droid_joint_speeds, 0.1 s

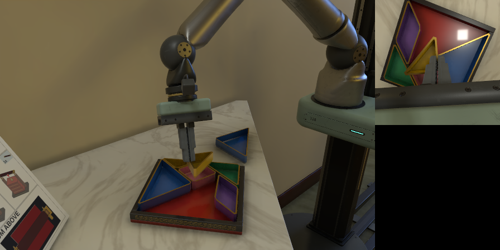R joints 23 46 19 82 10 47 -80, 671 -33 99, 17 33 -93, 90 -44 0, 2. Torso joints 493. Camera 1093 437 449, -61 -68 -40, -74 67 -1

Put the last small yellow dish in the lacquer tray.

[-0.06, 0.23, 0.18, -0.26, -0.23, 0.32, -0.61, 1.00, 0.000]
